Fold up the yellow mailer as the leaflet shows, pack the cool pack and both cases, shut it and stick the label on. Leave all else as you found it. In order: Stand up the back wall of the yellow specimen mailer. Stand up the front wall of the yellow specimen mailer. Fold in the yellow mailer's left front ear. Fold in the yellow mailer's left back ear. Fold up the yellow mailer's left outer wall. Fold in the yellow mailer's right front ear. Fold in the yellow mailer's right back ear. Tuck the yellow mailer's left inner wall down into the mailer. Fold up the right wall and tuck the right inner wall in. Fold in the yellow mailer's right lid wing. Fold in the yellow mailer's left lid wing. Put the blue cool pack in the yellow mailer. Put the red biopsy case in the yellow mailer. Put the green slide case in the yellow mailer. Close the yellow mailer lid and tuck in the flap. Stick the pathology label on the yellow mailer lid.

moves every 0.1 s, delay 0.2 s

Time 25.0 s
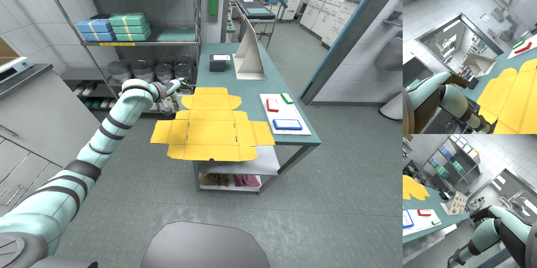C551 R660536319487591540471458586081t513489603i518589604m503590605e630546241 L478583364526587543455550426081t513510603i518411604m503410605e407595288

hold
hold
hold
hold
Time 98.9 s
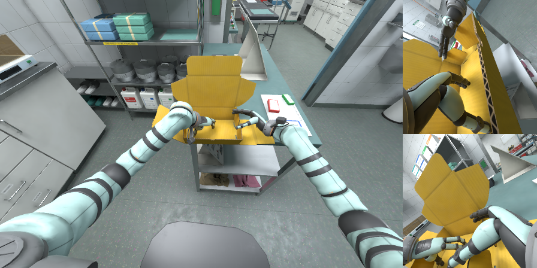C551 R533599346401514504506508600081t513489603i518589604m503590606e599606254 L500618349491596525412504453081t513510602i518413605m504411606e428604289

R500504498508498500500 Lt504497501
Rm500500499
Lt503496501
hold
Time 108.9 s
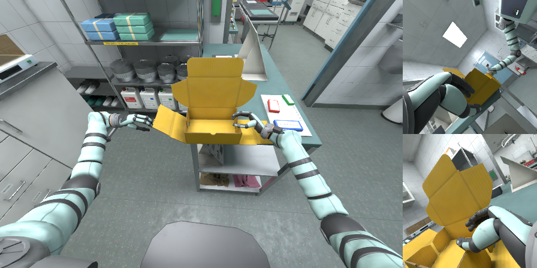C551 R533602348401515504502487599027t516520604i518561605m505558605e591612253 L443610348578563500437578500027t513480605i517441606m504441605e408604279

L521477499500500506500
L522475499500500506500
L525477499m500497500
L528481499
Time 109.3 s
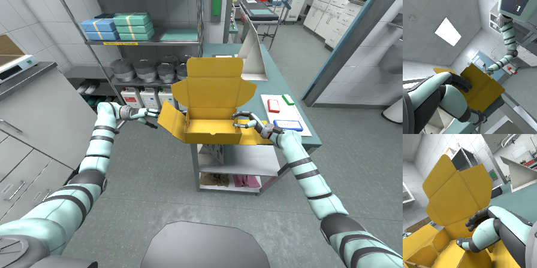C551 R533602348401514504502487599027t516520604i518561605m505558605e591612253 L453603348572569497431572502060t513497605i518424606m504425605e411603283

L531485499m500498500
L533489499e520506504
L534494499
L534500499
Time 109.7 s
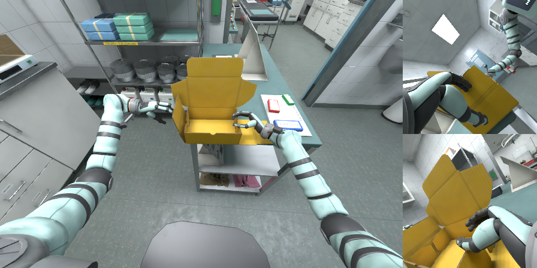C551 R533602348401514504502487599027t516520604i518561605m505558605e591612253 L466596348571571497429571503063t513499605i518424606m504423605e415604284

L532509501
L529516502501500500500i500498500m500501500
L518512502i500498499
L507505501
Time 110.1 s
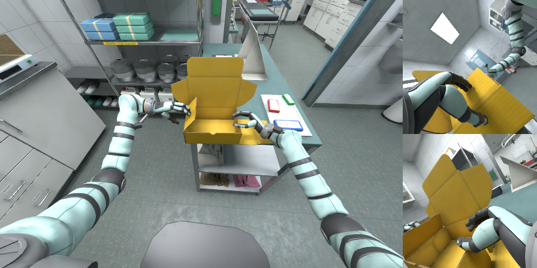C551 R533602348401514504502487599027t516520604i518561605m505558605e591612253 L480598348571570497430571503063t513499605i518424606m504423605e424606285

Lm499499501
Li500500501
Li500503501m499500501
R501503501 L504502501503499505500t500495500i500508500m500507500
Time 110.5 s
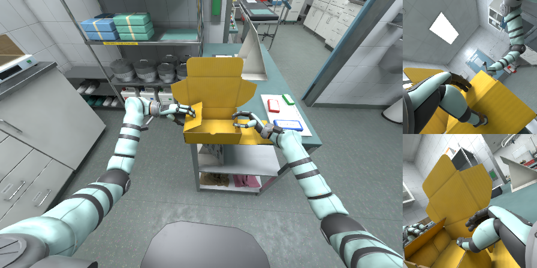C551 R533602348401514504502487599027t516520604i518561605m505558605e591612253 L483600348571570498430571503064t513499605i518422605m503423605e428607285

R502503501 L510507503507499512500t500489500i500511500m500512500
L512508504508499518500t500489500i500511500
L508507504508498522500t500499500i500510500m500511500e502494507
R502503500 L506507503507497523500t500495500i500502500m500499499
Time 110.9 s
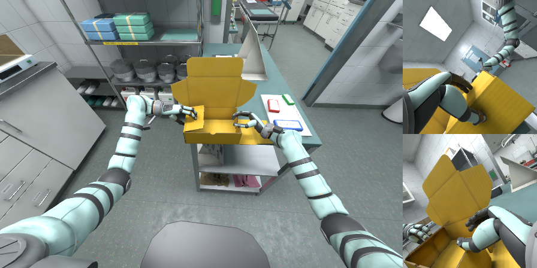C551 R533602348401514504502487599027t516520604i518561605m505558605e591612253 L485602349562578503422562507052t513494605i518430605m503429606e428607285

L505506502507497522500t500495500
L503505501507497520500t500490499i500502499m500500499
R501503500 L502504501506497519500t499492499i500504499
L501504501505496518500i500505499
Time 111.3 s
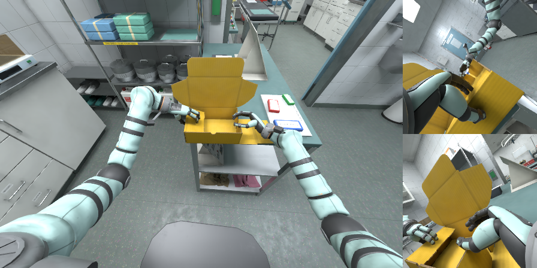C551 R533602348401514504502487599027t516520604i518561605m505558605e591612253 L486606350533593515406532509046t514491605i518434606m503431605e428604288

L501504501505496517500t499494500i500506500m500503500e502495505
L500506502507497512500i500506500m500503500
R501503501 L499508503510499504500t500496500m500503500
L498510504511501498500t500495499i499505499m500503500
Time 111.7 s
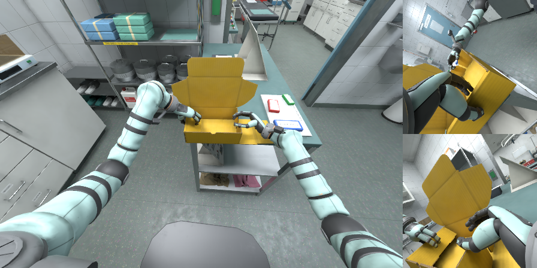C551 R534602348401514504502487599027t516520604i518561605m505559605e591612253 L486607351507597525400506505037t513486604i518437605m503435605e427602291

L497511504512501496500t500494499m500503500
L498512504512501496500t500494499i500505500
L498512504512501497500t500494499i500505500m500502500
L498509504509501498500t500493499i500506500m500502500
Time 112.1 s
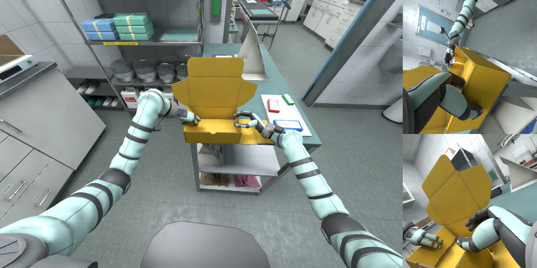C551 R534602348401514504502487599027t516520604i518561605m505559605e591612253 L485611353509591541400507507031t513483604i517440604m503439605e428607286

Lt500492499i500506499m500503500
Lt500491499i500507499m500504500
L501500500500500499500t501490498i500507498m500504499
Li500507499
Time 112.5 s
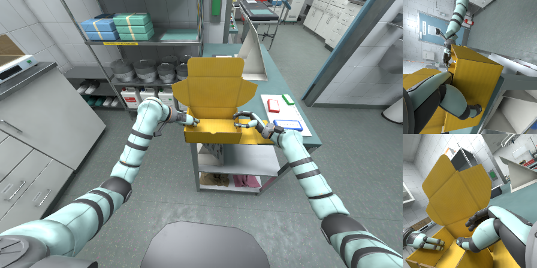C551 R534602348401514504502487599027t516520604i518561605m505559605e591612253 L484614354511586549401508509025t513480604i518443605m503442605e429611280

Lt500495499i500504499m500501500
L500500501t500494499
L499500501500501499500t501485496i499511497m500503499
L498500501500501498500t502484496
L497500500500501498500t502483496i500513497m500505499
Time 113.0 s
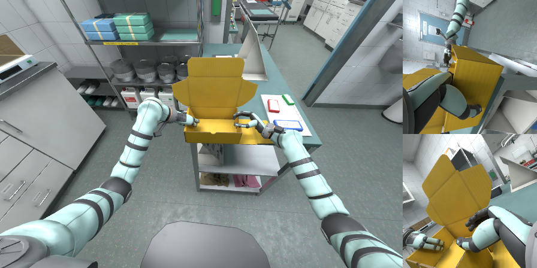C551 R534602348401514504502487599027t516520604i518561605m505559605e591612253 L484614354512586549401509508024t513480604i518444605m503444604e429611280

R500503500 L497499500500502498500t502483495i500513496m500505499
L497499500500502498500t502482495i500515495m500506498
L496498500500501498500t501481494i499517494
L495498500499501498500
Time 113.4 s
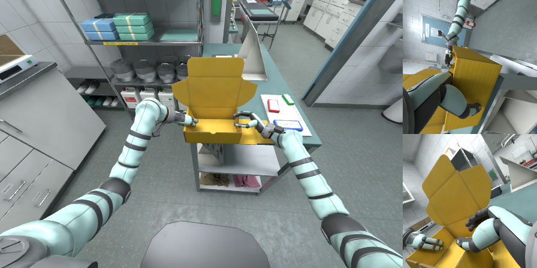C551 R534602348401514504502487599027t516520604i518561605m505558605e591612253 L484614354515586549401512510020t513477604i518444605m503445605e428611280

L495498500499501498500t501481494i499518494m501508497e501501499
Rt496498500 L496498500t502480493i499519493
hold
L498498500t502478491i500520492m500510496
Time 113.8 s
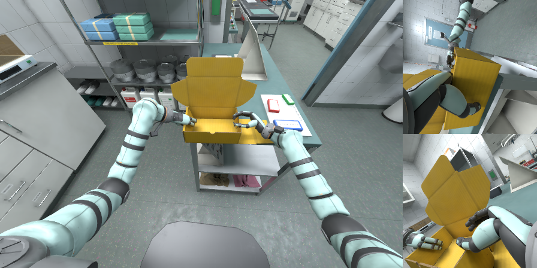C551 R534602348401514504502487599027t517520604i518561605m505559605e591612252 L482614354519585548402515512019t513476604i517444605m503445605e427612279

L499497500
Lt502477491i500519493m500509497
L499498499t502476490i498519493m500509497
Lt502474489
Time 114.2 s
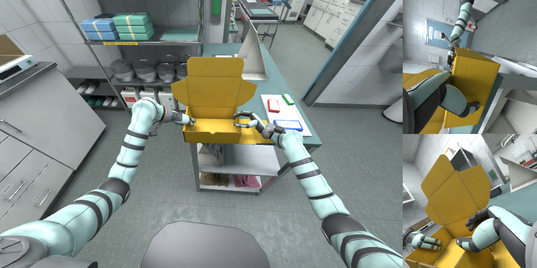C551 R534602348401514504502487599027t516520604i518561605m505559605e591612252 L482613354519586548402515512012t513473603i519449604m503449604e427611279

Lt503472487i497519491m501509496
Lt503471486i498518491m501509496
Lt503470485i498518491
Lt503469484m500508496
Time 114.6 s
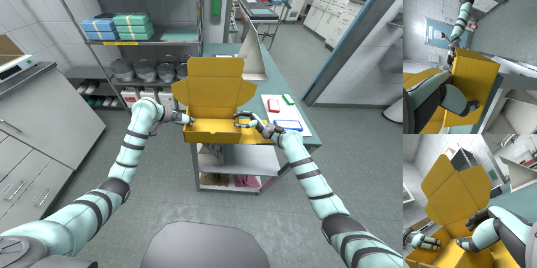C551 R534602348401514504502487599027t516520604i518561605m505559605e591612252 L482613354518586548402514512006t513472603i518454604m503453603e427611279

hold
Lt504468483i498518490
hold
L501498499
L501497499
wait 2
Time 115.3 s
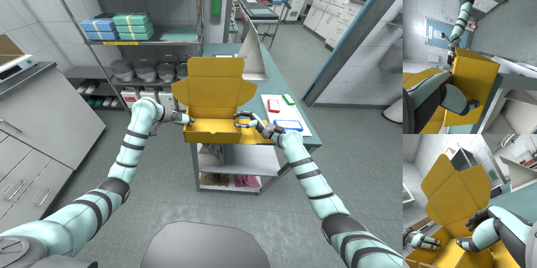C551 R534602348401514504502487599027t516520604i518561605m505559605e592612252 L482613354518586548402514512004t513471604i517455604m504454603e427611279

L502501500501498503500
L503504501501496507500
L503506501501495509500
L503506501501495509500
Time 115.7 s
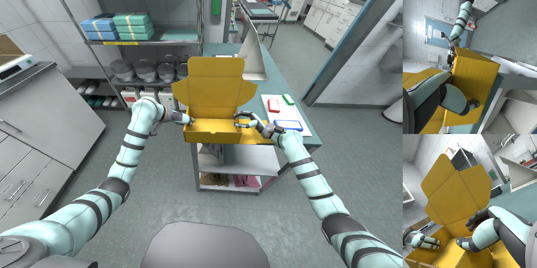C551 R534602348401514504502487599027t516520604i518561605m505559605e592612252 L482613354516586548401512510004t513471604i517455604m504454603e428611279

L502509502501497506500
L502512504
L501515505
L501518505
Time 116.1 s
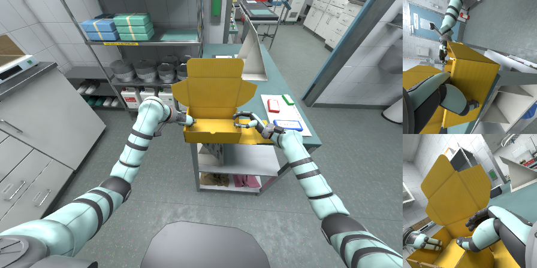C551 R534602348401514504502487599027t516521604i518561605m505559605e591612253 L482615355503586551400501504003t512471603i517456603m504455602e428611281

L501517505
hold
hold
hold
